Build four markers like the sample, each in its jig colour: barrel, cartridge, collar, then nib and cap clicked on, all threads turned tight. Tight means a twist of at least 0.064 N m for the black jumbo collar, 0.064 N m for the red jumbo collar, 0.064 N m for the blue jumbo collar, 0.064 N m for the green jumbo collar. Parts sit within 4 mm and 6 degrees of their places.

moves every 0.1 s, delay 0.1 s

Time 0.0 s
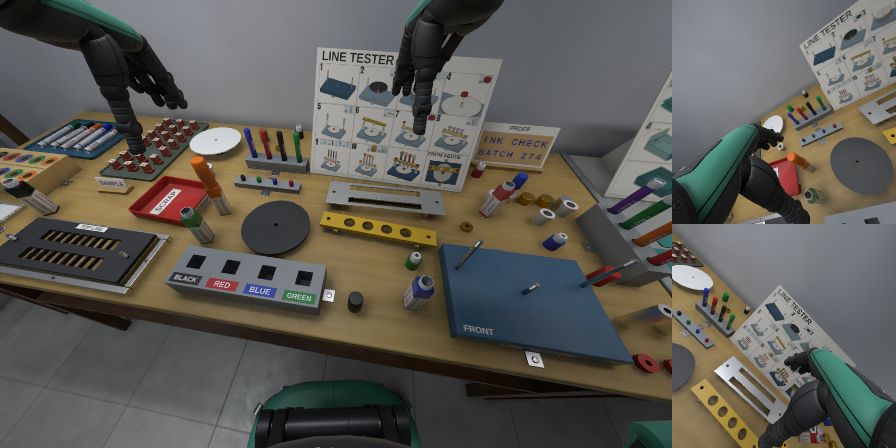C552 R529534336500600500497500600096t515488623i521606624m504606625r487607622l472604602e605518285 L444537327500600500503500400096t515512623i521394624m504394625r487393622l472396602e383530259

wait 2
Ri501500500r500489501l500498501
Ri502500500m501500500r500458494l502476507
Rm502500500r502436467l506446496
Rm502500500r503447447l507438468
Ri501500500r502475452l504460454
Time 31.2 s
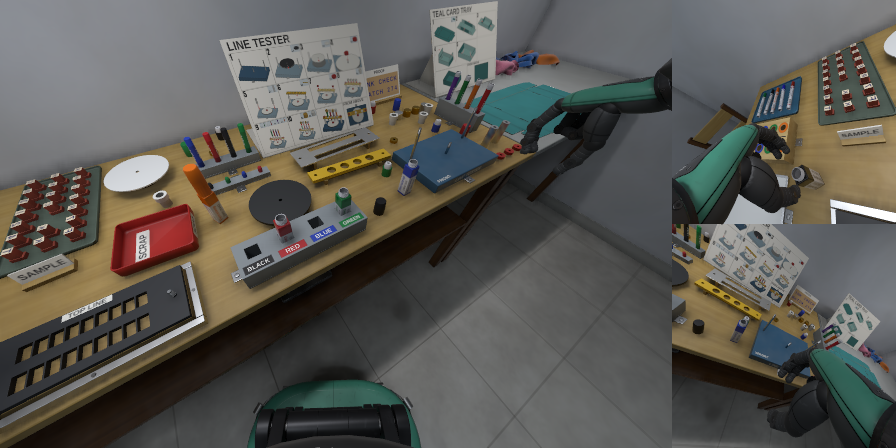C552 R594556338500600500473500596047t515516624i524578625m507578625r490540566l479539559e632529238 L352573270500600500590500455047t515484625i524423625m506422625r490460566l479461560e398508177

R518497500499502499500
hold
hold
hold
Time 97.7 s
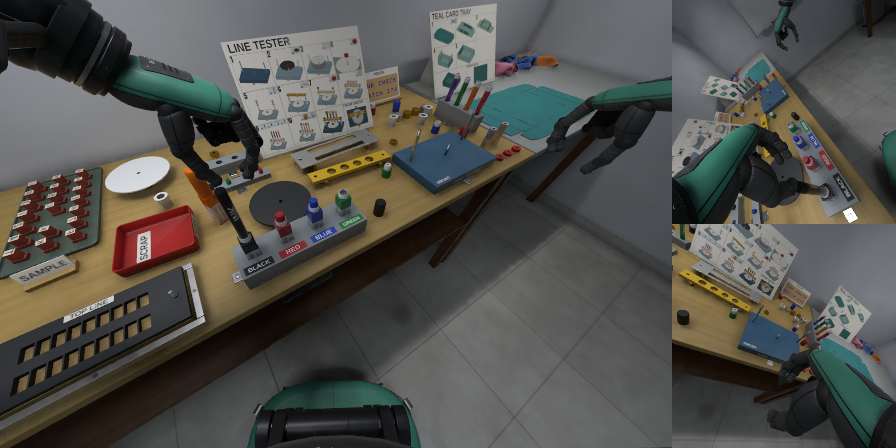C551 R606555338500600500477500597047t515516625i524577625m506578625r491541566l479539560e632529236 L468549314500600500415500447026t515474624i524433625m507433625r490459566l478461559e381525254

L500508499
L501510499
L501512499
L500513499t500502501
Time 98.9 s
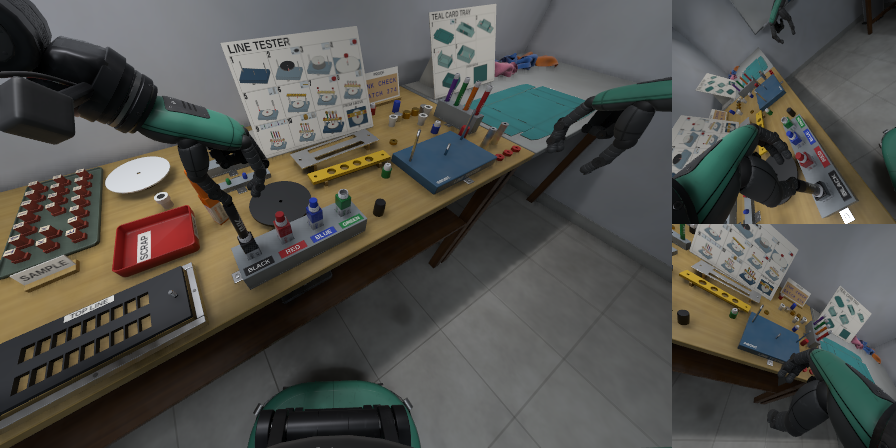C551 R606555338500600500477500597047t515516625i524577625m506578625r491541566l479539560e632529236 L468558314500600500415500447026t516473624i524433625m507433625r490459566l478461559e380527253

L499520500t499503501
L499521500
L499521500
L499521500t499501500
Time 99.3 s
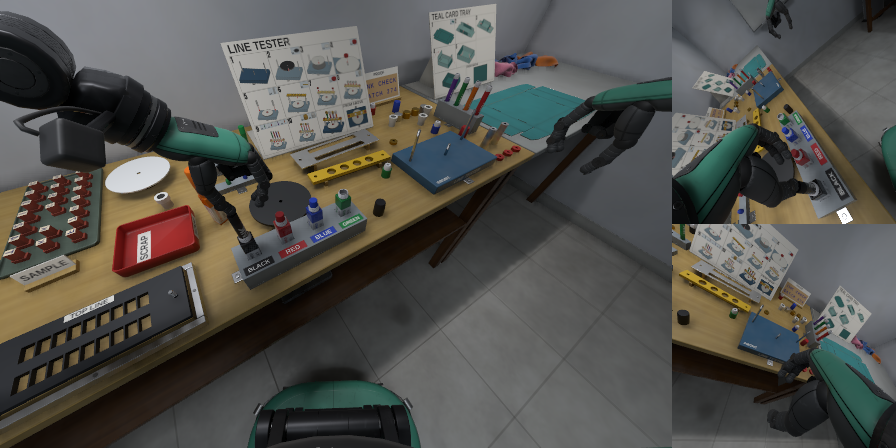C551 R606555338500600500477500597047t515516625i524577625m506578625r491541566l479539560e632529236 L468564314499600500415499447028t515475625i524433625m507433625r490459566l478461559e380529253

L500522499
L500522499t498501500
L499521500
L499518500
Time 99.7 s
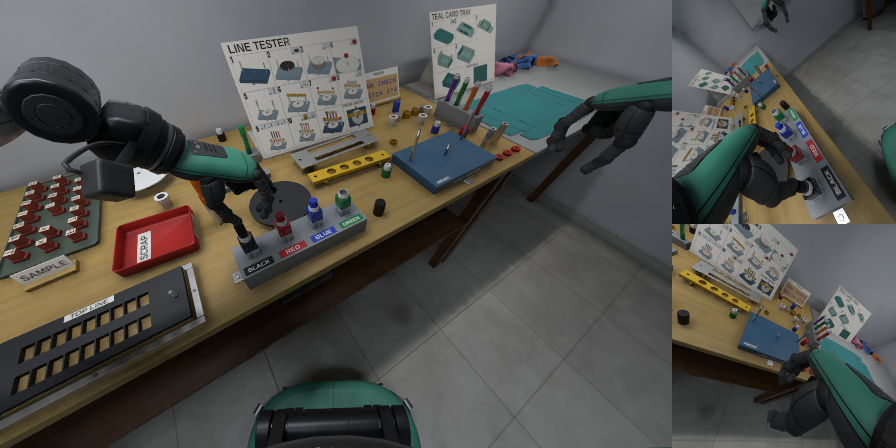C551 R606555338500600500477500597047t515516625i524577625m506578625r491541566l479539560e632529236 L468571314499600500415499447027t515474624i524433625m507433625r490459566l478461559e380531252

L499514500
L499513500
L499514500t499501501
hold
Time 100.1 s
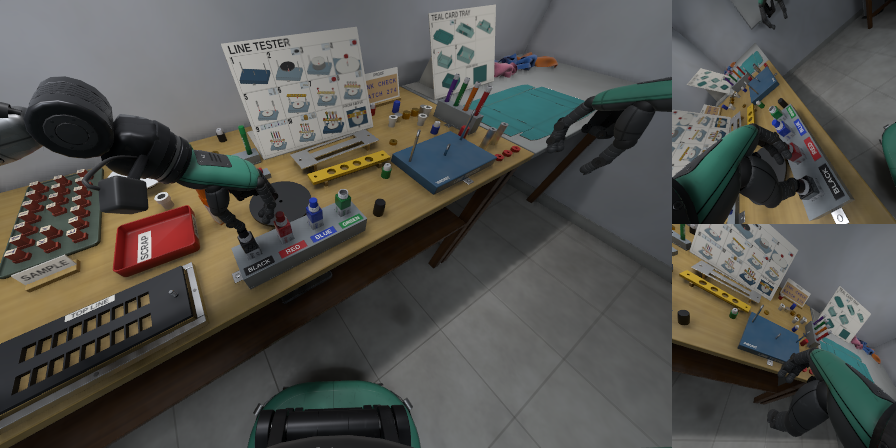C551 R606555338500600500477500597047t515516625i524577625m506578625r491541566l479539560e632529236 L468574314499600500415500447026t515474624i524433625m507433625r490459566l478461559e380532252

hold
L499507501t500505501i500498500m500497500e498498496
L499499500t500506501
L500486500
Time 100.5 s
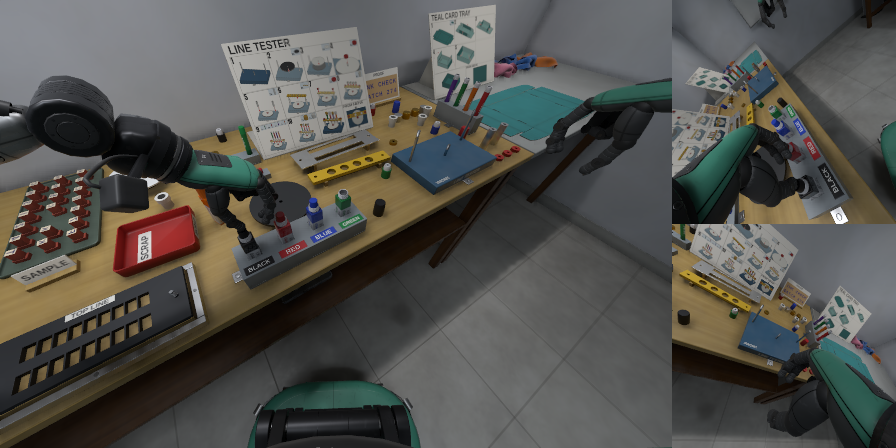C551 R606556338500600500477500597047t515516625i524577625m506578625r491541566l479539560e632529236 L468574314499600500415499447026t515473624i524432625m507432625r490459566l478461559e380531252

L500473500
L500466499t500499499
L501467499
L501474500
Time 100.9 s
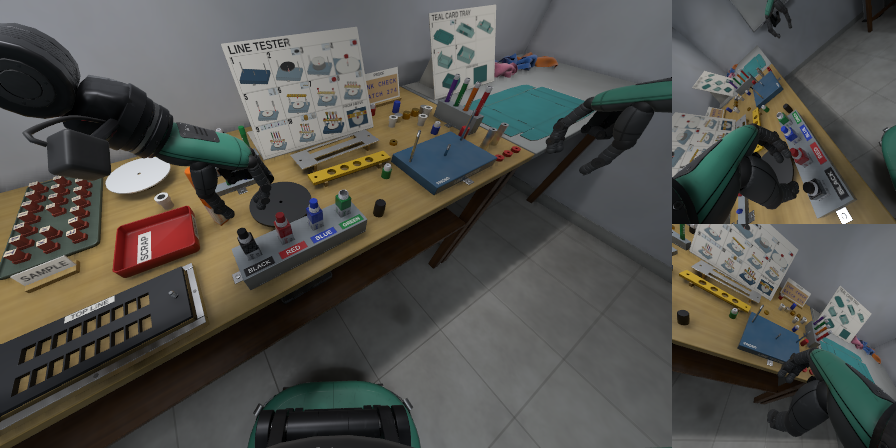C551 R606556338500600500477500597047t515516625i524577625m506578625r491541566l479539560e632529236 L468563314500600500415500447033t515478625i524431625m507430625r490459566l478461559e380529252

L500483501t500499500
L500491500
L500497499
hold
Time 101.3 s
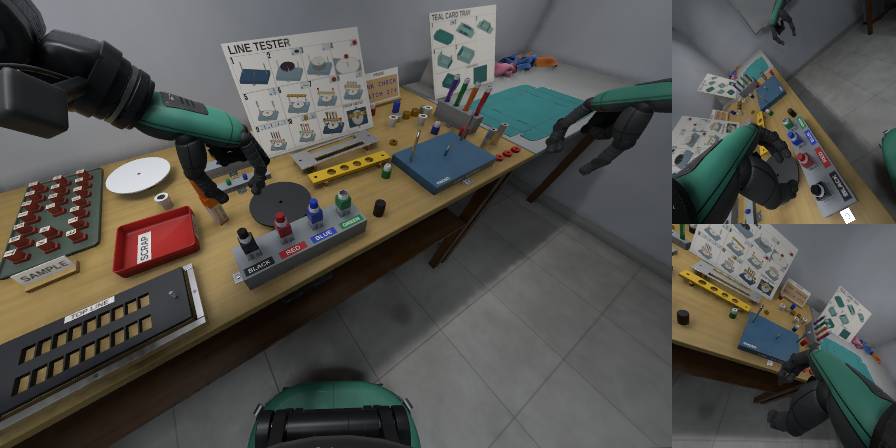C551 R606556338500600500477500597047t515516625i524577625m506578625r491541566l479539560e632529236 L468556314500600500415500447032t515477624i524431625m507430625r490459566l478461559e381527253

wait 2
B499502494
B499506483
B498510470
B497513459
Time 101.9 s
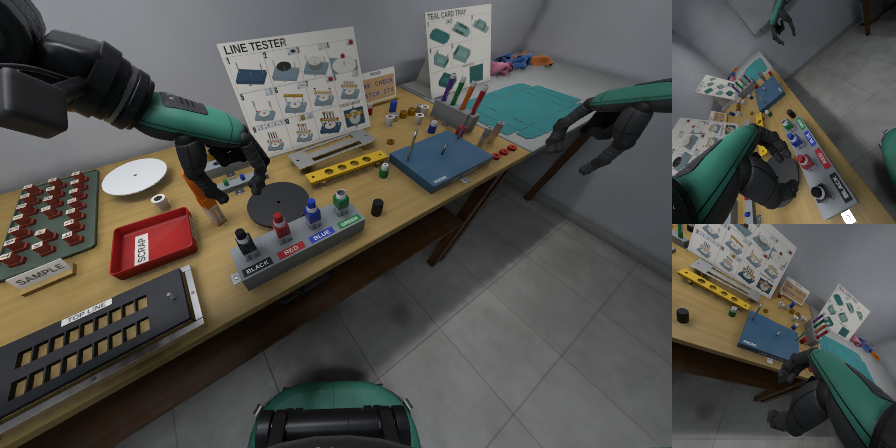C551 R606556338500600500477500597047t515516625i524577625m506578625r491541566l479539560e631529236 L468557314500600500415500447031t515476624i524431625m507430625r490459566l478461559e380527253

B495516449
B495520440
B495522433
B495524428
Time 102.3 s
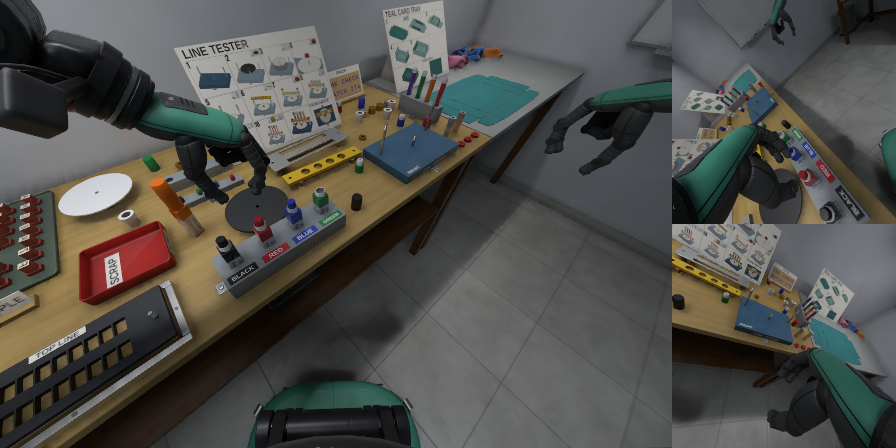C551 R606556338500600500477500597047t515516625i524577625m506578625r491541566l479539560e631529232 L468557314500600500415500447031t515476624i524431625m507430625r490459566l478461559e380527256

B495525424
B495525423
B495524424
B495524427
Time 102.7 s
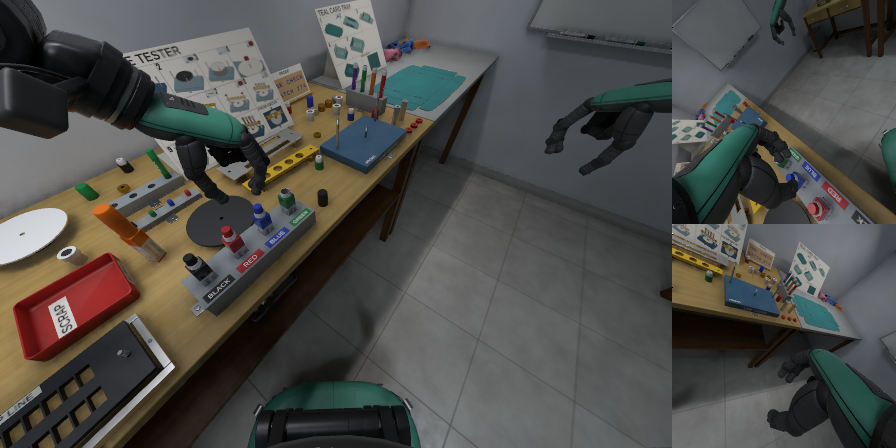C551 R606556338500600500477500597047t515516625i524577625m506578625r491541566l479539560e632529236 L468557314500600500415500447031t515476624i524431625m507430625r490459566l478461559e381527253

B495522431
B495520438
B496517447
B497514457
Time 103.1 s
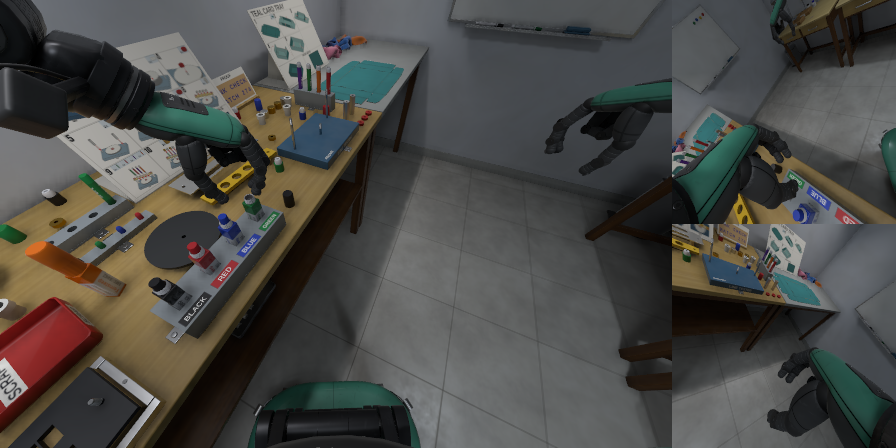C551 R606556338500600500477500597047t515516625i524577625m506578625r491541566l479539560e632529236 L468557314500600500415500447031t515476624i524431625m507430625r490459566l478461559e381527253

B497510468
B498507479
hold
hold
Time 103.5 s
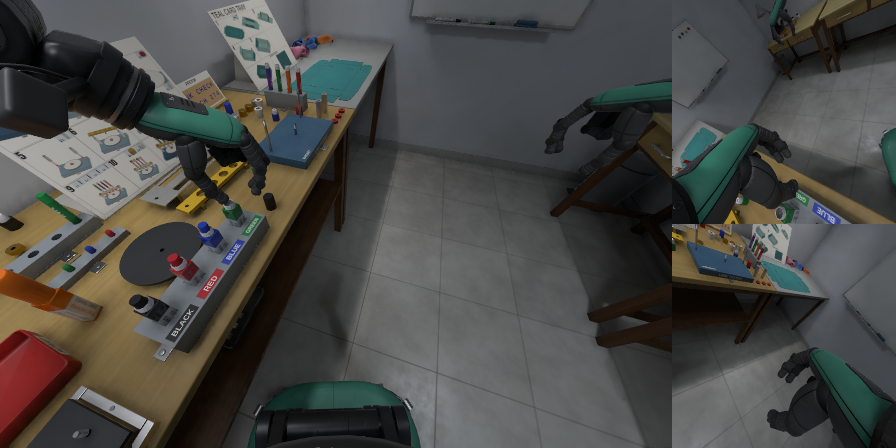C551 R606556338500600500477500597047t515516625i524577625m506578625r491541566l479539560e632529236 L468557314500600500415500447031t515476624i524431625m507430625r490459566l478461559e381527253

hold
hold
hold
hold
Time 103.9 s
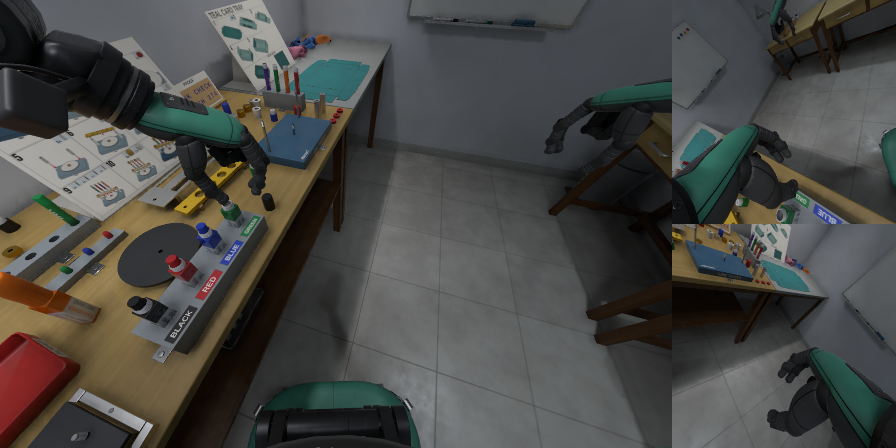C551 R606556338500600500477500597047t515516625i524577625m506578625r491541566l479539560e632529236 L468557314500600500415500447031t515476624i524431625m507430625r490459566l478461559e380527253

L494500501500497500500
L489501502500493500500
L484502502500489500500
L480502503500486500500
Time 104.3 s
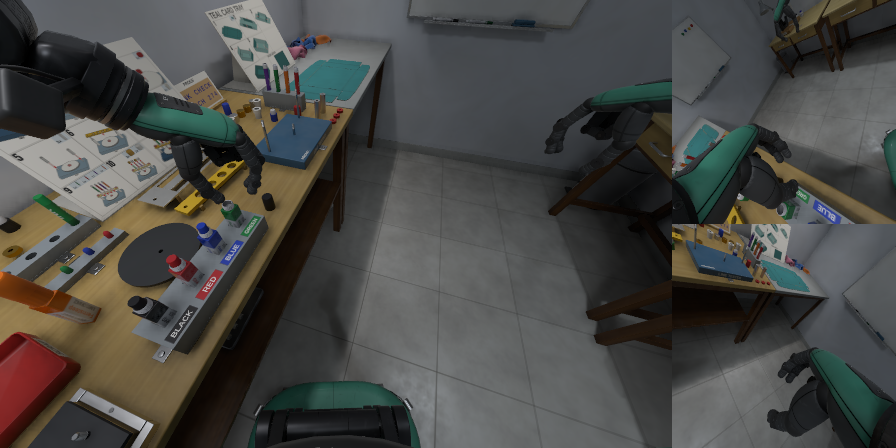C551 R606556338500600500477500597047t515516625i524577625m506578625r491541566l479539560e632529236 L465557314500600500418500443031t515476624i524431625m507430625r490459566l478461559e380527251

L475502504500484500500
L473503504500482500500
L472503504500482500500
L472503505500482500500
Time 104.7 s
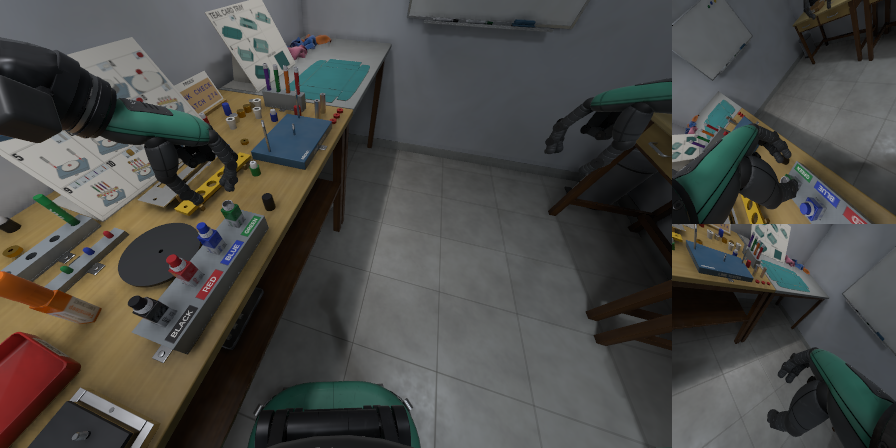C551 R606556338500600500477500597047t515516625i524577625m506578625r491541566l479539560e632529236 L455558316500600500434500425031t515476624i524431625m507430625r490459566l478461559e377528243

L473503505500482501500
L473503504500482501500
L472503504500482500500
L472503505500481500500
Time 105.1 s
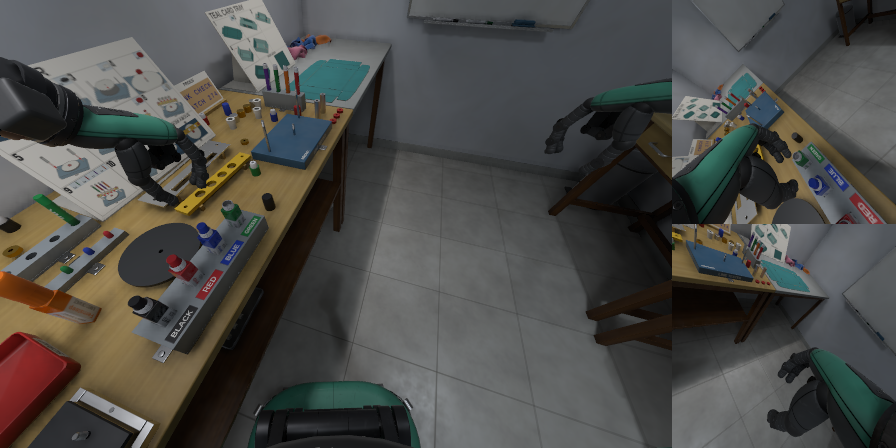C551 R606556338500600500477500597047t515516625i524577625m506578625r491541566l479539560e632529236 L443559318500600500456500410031t515476624i524431625m507430625r490459566l478461559e376529235

L472503505500481501500
L473503505500482501500
L473503504500482500500
L472503504500482500500
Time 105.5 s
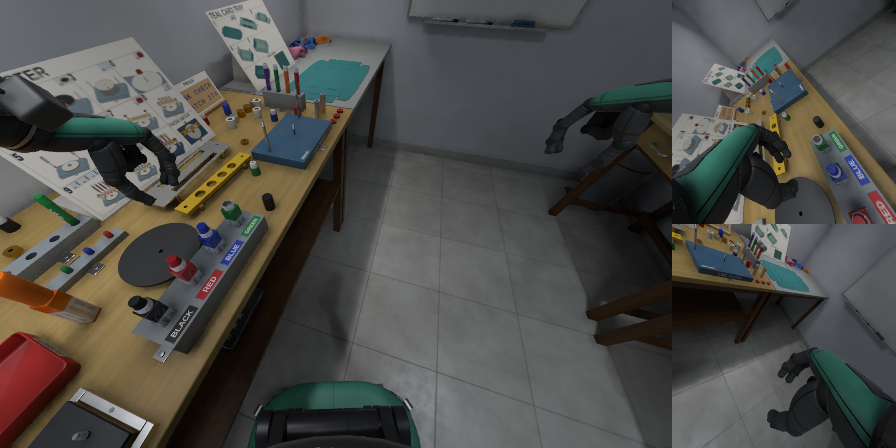C551 R606556338500600500477500597047t515516625i524577625m506578625r491541566l479539560e632529236 L431561320500600500483500401031t515476624i524431625m507430625r490459566l478461559e375530230

L472503504500482501500
L473503505500482501500
L473503505500482500500
L472503505500482500500
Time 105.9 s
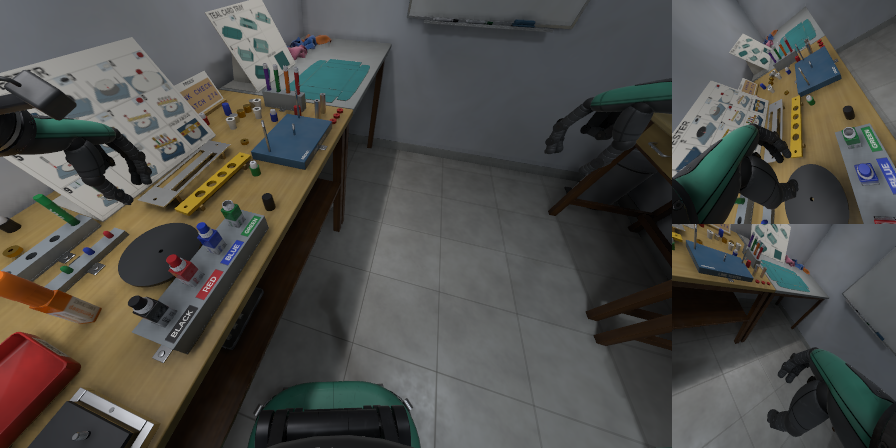C551 R606556338500600500477500597047t515516625i524577625m506578625r491541566l479539560e632529236 L419562322500600500510500401031t515476624i524431625m507430625r490459566l478461559e375530227

L472503504500482501500
L472503504500482501500
L473503504500481501500
L473503505500481500500
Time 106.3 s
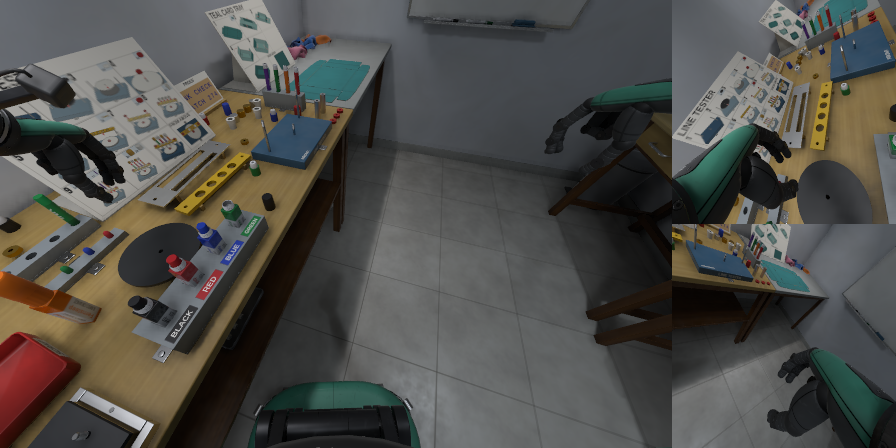C551 R606556338500600500477500597047t515516625i524577625m506578625r491541566l479539560e632529236 L407564324500600500537500407031t515476624i524431625m507430625r490459566l478461559e375530226

L473503505500482500500
L473503505500482501500
L472503504500482501500
L472503504500482500500
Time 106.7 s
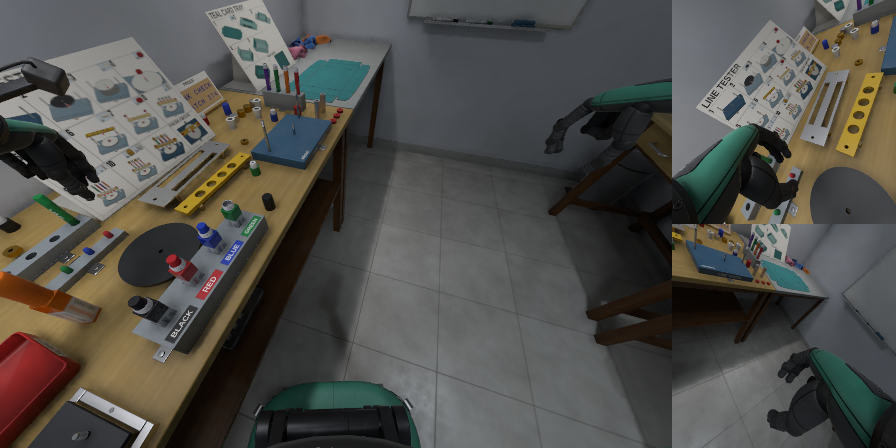C551 R606556338500600500477500597047t515516625i524577625m506578625r491541566l479539560e632529236 L396565326501600500558499419031t515476624i524431625m507430625r490459566l478461559e375530228

L473503504500482500500
L473503505500482501500
L473503505500482501500
L472503504500482500500
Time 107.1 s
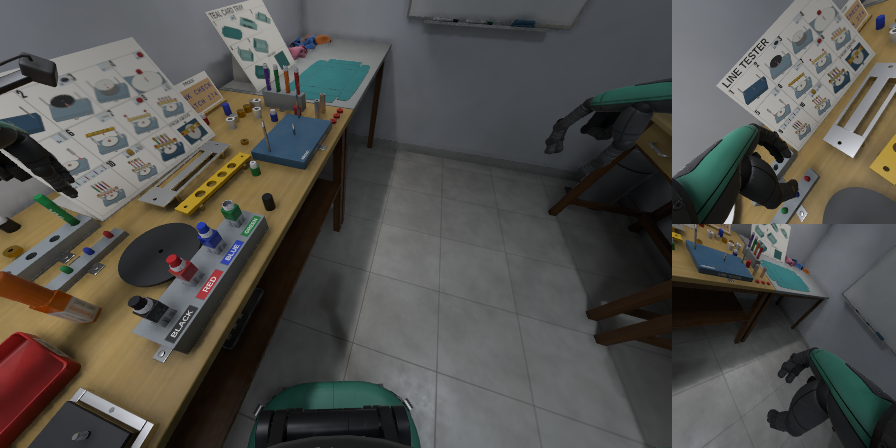C551 R606556338500600500477500597047t515516625i524577625m506578625r491541566l479539560e632529236 L383567328501600500580500440031t515476624i524431625m507430625r490459566l478461559e375531232

L472503504500482500500
L473503505500482501500
L473503505500481501500e502498515
L473503504500482500500e503498516
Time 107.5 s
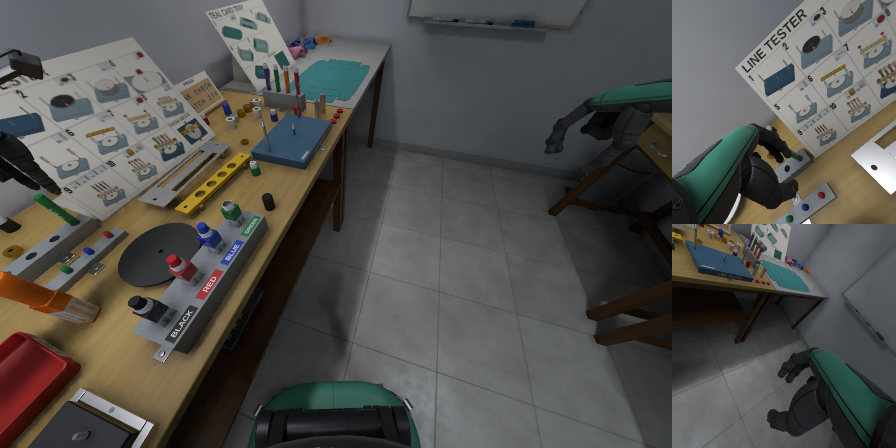C551 R606556338500600500477500597047t515516625i524577625m506578625r491541566l479539560e632529236 L372568330501600500592499461031t515476624i524431625m507430625r490459566l478461559e376531237

L475503504500483500500e503498514
L478506503500485501500
L484505503500490501500
L490506501500494500500
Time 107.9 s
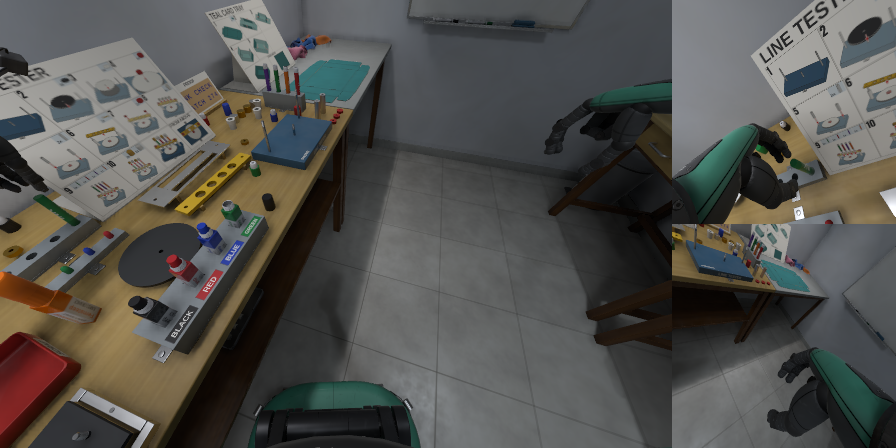C551 R606556338500600500477500597047t515516625i524577625m506578625r491541566l479539560e632529236 L361570332501600500599499487031t515476624i524431625m507430625r490459566l478461559e377531243

L495504501500496500500
L498502500
L499501500
hold
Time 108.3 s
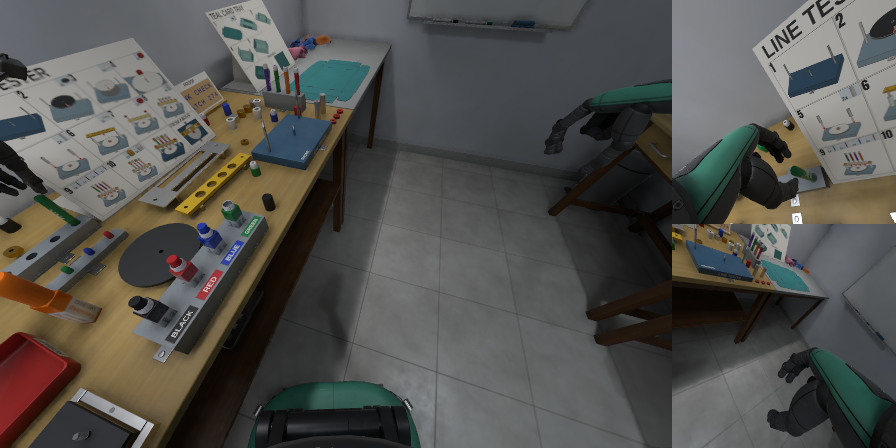C551 R606556338500600500477500597047t515516625i524577625m506578625r491541566l479539560e632529236 L357572332501600500600499496031t515476624i524431625m507430625r490459566l478461559e378531245

hold
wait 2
L501507500
L501516501
L501524500
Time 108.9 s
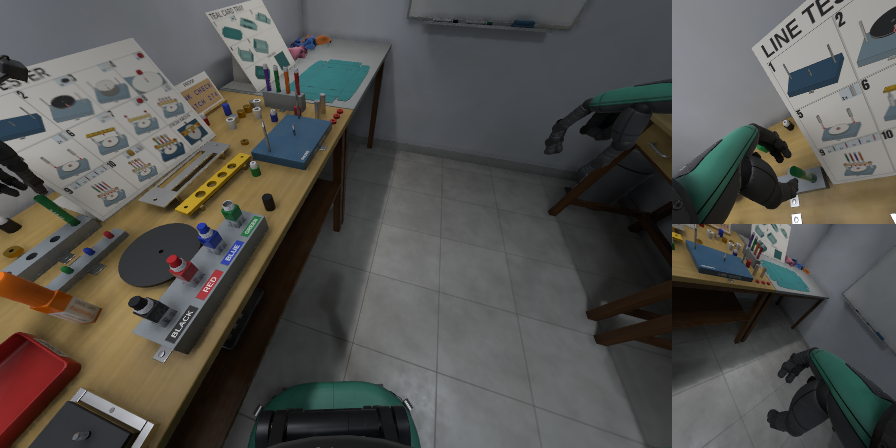C551 R606556338500600500477500597047t515516625i524577625m506578625r491541566l479539560e632529236 L357574332500600500600500496031t515476624i524431625m507430625r490459566l478461559e378531245

L500528500
L500529500
L500528500
L500524500
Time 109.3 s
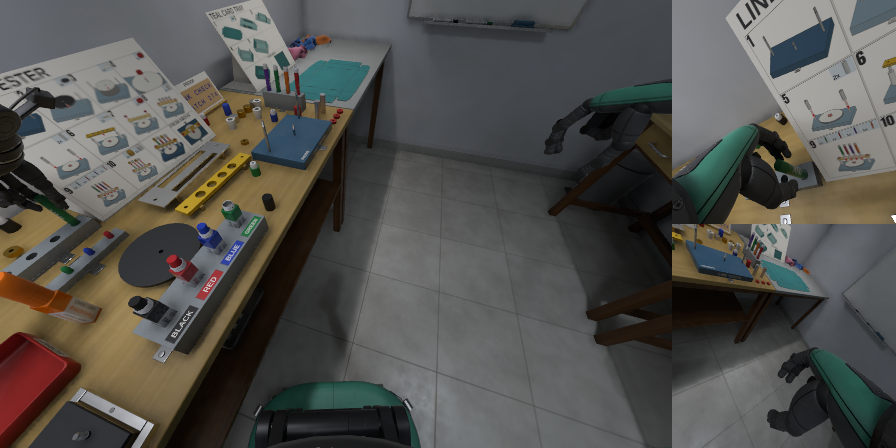C551 R606556338500600500477500597047t515516625i524577625m506578625r491541566l479539560e632529236 L357584333500600500600500496031t515476624i524431625m507430625r490459566l478461559e378534245

L500519500
L500511500
hold
hold
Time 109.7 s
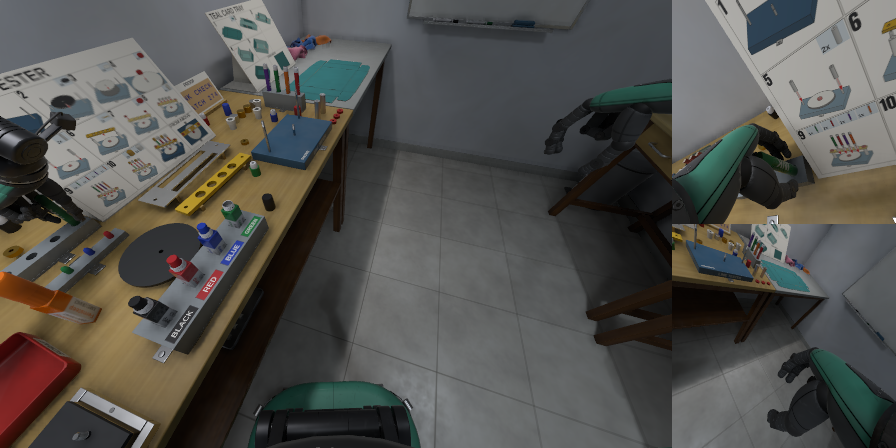C551 R606556338500600500477500597047t515516625i524577625m506578625r491541566l479539560e632529236 L357594333501600500600499496031t515476624i524431625m507430625r490459566l478461559e378535246

hold
hold
hold
L500499500
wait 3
Lt500495500i500504500m500504500
hold
Lt500495500i500504500m500504500
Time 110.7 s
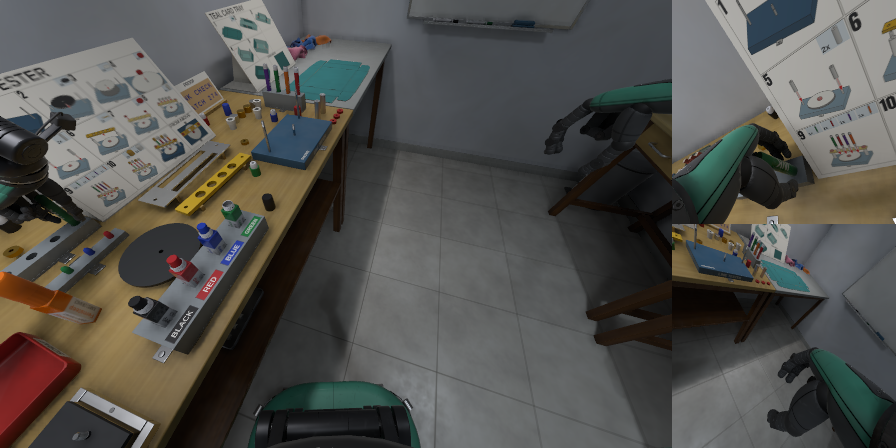C551 R606556338500600500477500597047t515516625i524577625m506578625r491541566l479539560e632529236 L357594333501600500600499496030t515476624i524431625m507430625r490459566l478461559e378535246

Lt500496500i500504500m500504500
Lt500496500i500504500m500504500
Lt500496500i500504500m500504500
Lt500496500i500504500m500504500
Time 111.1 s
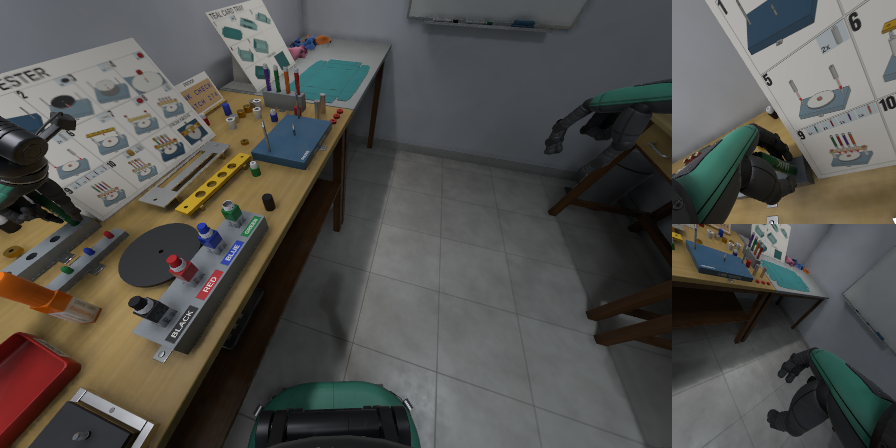C551 R606556338500600500477500597047t515516625i524577625m506578625r491541566l479539560e632529236 L357594333501600500600499496019t515470624i524437625m507436625r490459566l478461559e378535246

Lt500496500i500504500m500504500
Lt500496500i500504500m500504500
Lt500498500i500504500m500502500
Lt500501500i500505500m500499500
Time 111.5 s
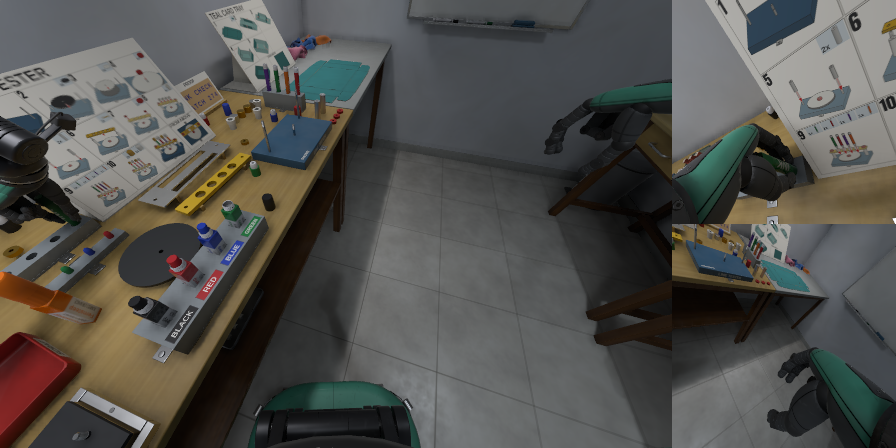C551 R606556338500600500477500597047t515516625i524577625m506578625r491541566l479539560e632529236 L357594333501600500600499496011t515466625i524441625m507440625r490459566l478461559e378535246

Lt500495498i500501499m500502499
Lt501490497i499502499m499504498r500500498l501500499
Lt501489496r500500497l501500497
Lt501491498i499503499
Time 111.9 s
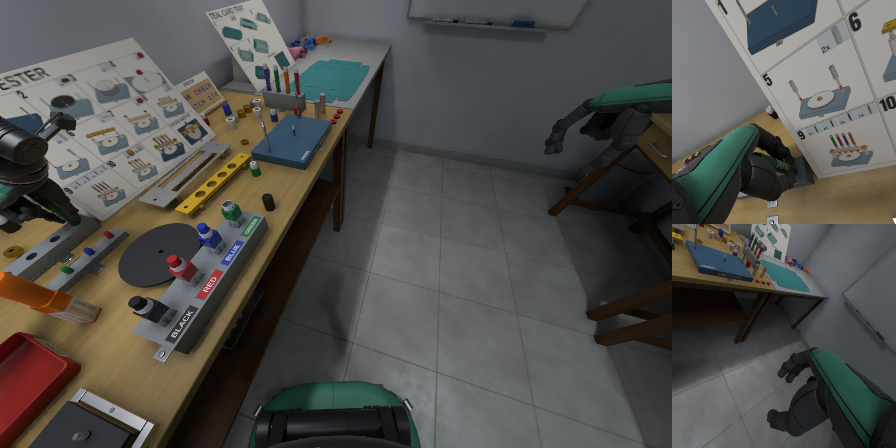C551 R606556338500600500477500597047t515516625i524577625m506578625r491541566l479539560e632529236 L357594333501600500600499496010t515466624i524443625m507440625r490459566l478461559e378535246

Lt500492498i499504498m500505498r500500497
L500495499i499505498r500500497l500500498
L500487499m500506498l500500498
L500479500r500500497l500500498
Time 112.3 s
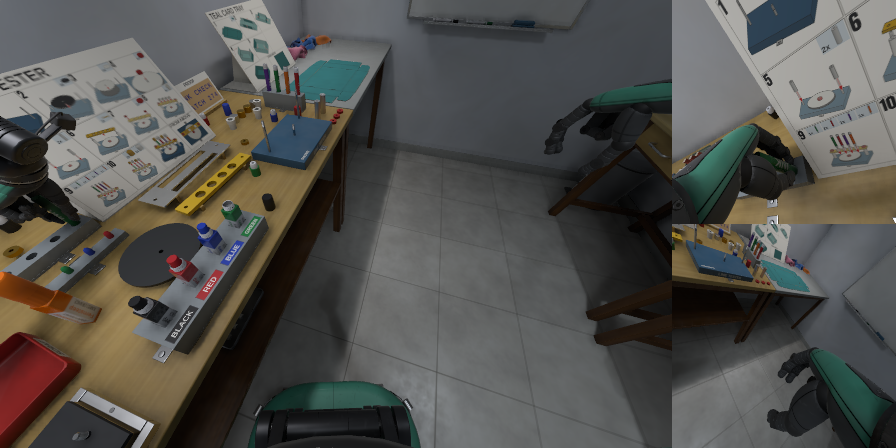C551 R606556338500600500477500597047t515516625i524577625m506578625r491541566l479539560e632529236 L357593333501600500600499496008t516464624i523442625m506440625r490459562l479460556e378535246

L500476500t500491497l500499498
L501474500r500500497l500499498
L501470500l500499498
L509470500500503500500t500490497r499499498l500499498
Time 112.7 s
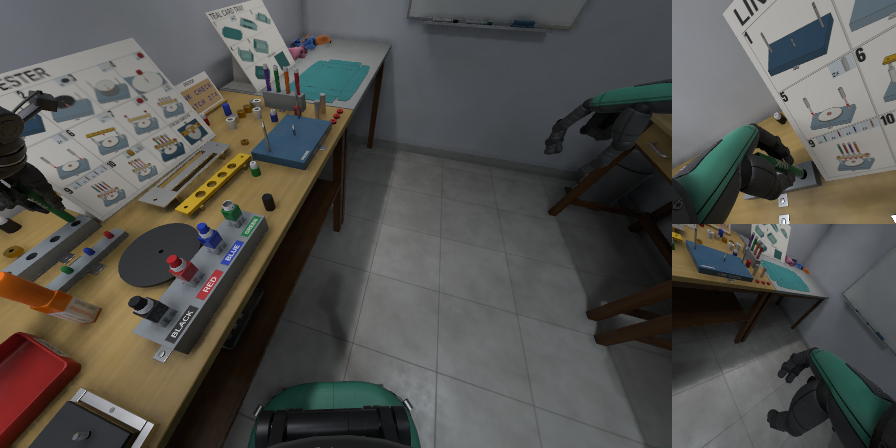C551 R606556338500600500477500597047t515516625i524577625m506578625r491541566l479539560e632529236 L357583333500600500600500496008t515464624i523443625m506440625r491460559l479460553e378534245

L523472499500508500500
L536477498500512500500l500499499
L546483498500515500500m500506497r500499499
L552489499500517500500t500489496i499505498m500507497e499495498
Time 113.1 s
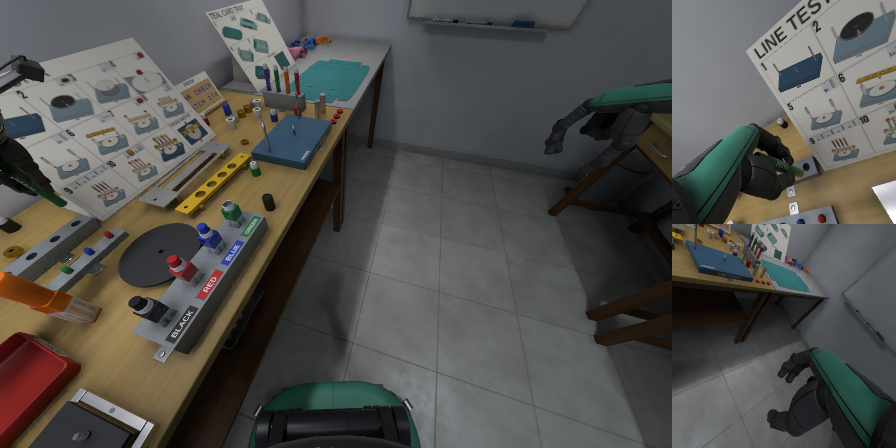C551 R606556338500600500477500597047t515516625i524577625m506578625r491541566l479539560e632529236 L364572332500600500599500488008t515464624i523443625m506440625r490459557l478459551e377532244

L554493499500518500500r500499499e500495500
L555494498500518500500r500499499
L555495498499518499500
L555496498499518499500
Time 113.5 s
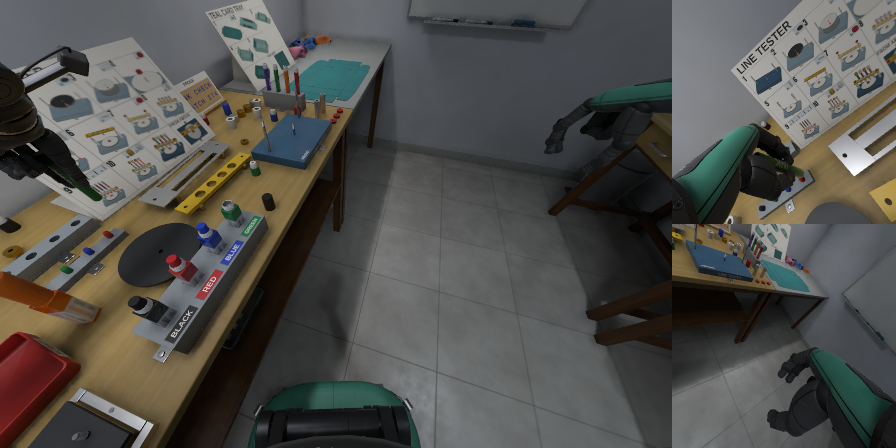C551 R606556338500600500477500597047t515516625i524577625m506578625r491541566l479539560e632529236 L389567332499600501592501460007t515464624i523443625m506440625r490458556l478458551e377530243

L555496499500518499500
L555496499500517499500
L554496499500517500500e506496518
L554496498500518500500
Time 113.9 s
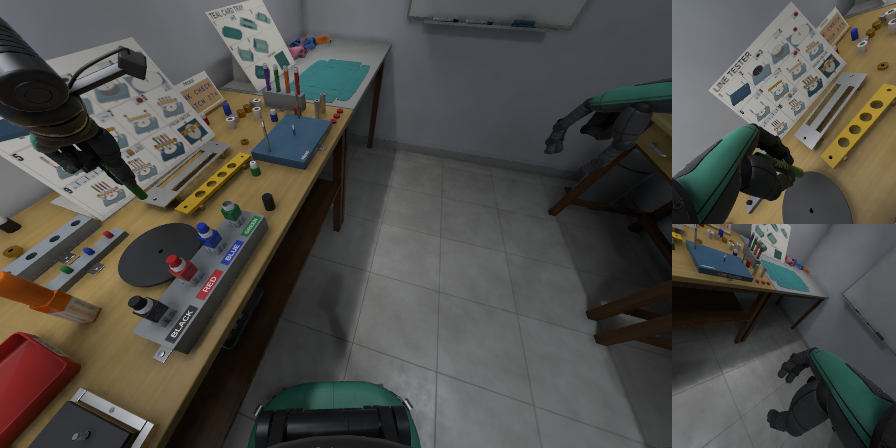C551 R606556338500600500477500597047t515516625i524577625m506578625r491541566l479539560e632529236 L410566331500600500580500440007t515464624i523443625m506440625r490457556l478458551e379530249

L554495498500518499500
L553496498500517499500
L549497499500516500500
L539499499500513500500e511496519
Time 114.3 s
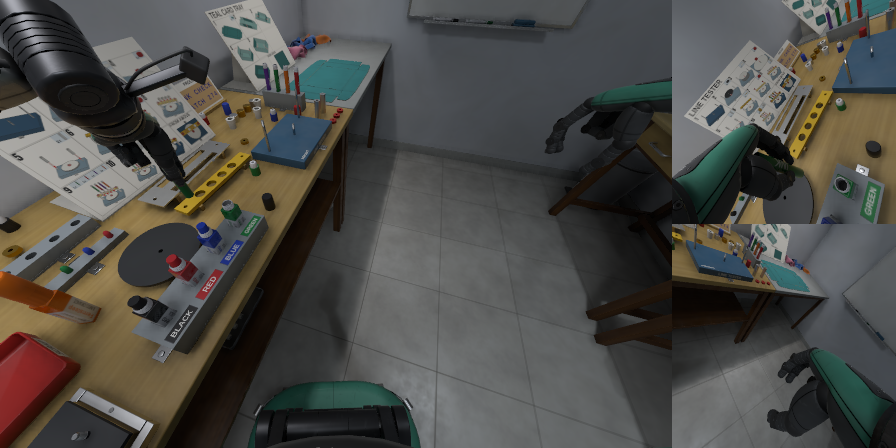C551 R606556338500600500477500597047t515516625i524577625m506578625r491541566l479539560e632529236 L437564330500600500559500419007t515464624i523443625m506440625r490457556l478458551e383529259

L525503499500508499500
L513504499500504499500t499489497
L506503500
L502501500500501500500
